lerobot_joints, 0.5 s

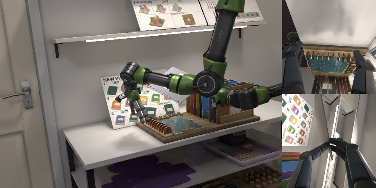R joints -78 -8 90 -83 -68 68, 367 166 1014, 80 43 43, -57 27 78, 0, tips 0 -6 144, 12 7 146, -12 7 146. L joints 38 9 94 34 -79 143, 492 441 893, -2 -20 -98, 100 -7 0, 126, tips 0 75 145, 12 -74 146, -12 -74 146. Torso joints 696. Base. Camera -796 1016 1295, 89 -41 -21, -43 -90 -8
{"right_j1.pos": -77.7, "right_j2.pos": -8.2, "right_j3.pos": 89.6, "right_j4.pos": -82.9, "right_j5.pos": -67.7, "right_j6.pos": 67.5, "right_grip.pos": 0, "right_thumb_x.pos": 0.0, "right_thumb_y.pos": -5.8, "right_thumb_z.pos": 143.8, "right_index_x.pos": 11.5, "right_index_y.pos": 6.8, "right_index_z.pos": 145.7, "right_middle_x.pos": -11.5, "right_middle_y.pos": 7.2, "right_middle_z.pos": 146.5, "left_j1.pos": 38.0, "left_j2.pos": 8.8, "left_j3.pos": 94.1, "left_j4.pos": 33.6, "left_j5.pos": -78.8, "left_j6.pos": 142.7, "left_grip.pos": 100, "left_thumb_x.pos": 0.0, "left_thumb_y.pos": 75.5, "left_thumb_z.pos": 145.2, "left_index_x.pos": 11.5, "left_index_y.pos": -74.2, "left_index_z.pos": 146.3, "left_middle_x.pos": -11.5, "left_middle_y.pos": -74.2, "left_middle_z.pos": 146.4, "t1.pos": 696.4, "forward.pos": 0.0, "left.pos": 0.0, "turn_left.pos": 0.0}

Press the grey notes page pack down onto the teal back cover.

{"right_j1.pos": -81.4, "right_j2.pos": 4.2, "right_j3.pos": 64.9, "right_j4.pos": -75.4, "right_j5.pos": -73.5, "right_j6.pos": 88.2, "right_grip.pos": 0, "right_thumb_x.pos": 0.0, "right_thumb_y.pos": 19.0, "right_thumb_z.pos": 128.8, "right_index_x.pos": 11.5, "right_index_y.pos": -15.5, "right_index_z.pos": 133.4, "right_middle_x.pos": -11.5, "right_middle_y.pos": -17.8, "right_middle_z.pos": 131.5, "left_j1.pos": 37.9, "left_j2.pos": 8.8, "left_j3.pos": 94.2, "left_j4.pos": 33.6, "left_j5.pos": -78.8, "left_j6.pos": 142.8, "left_grip.pos": 100, "left_thumb_x.pos": 0.0, "left_thumb_y.pos": 75.1, "left_thumb_z.pos": 145.1, "left_index_x.pos": 11.5, "left_index_y.pos": -73.9, "left_index_z.pos": 146.1, "left_middle_x.pos": -11.5, "left_middle_y.pos": -73.5, "left_middle_z.pos": 146.3, "t1.pos": 696.5, "forward.pos": 0.0, "left.pos": -0.1, "turn_left.pos": 0.0}
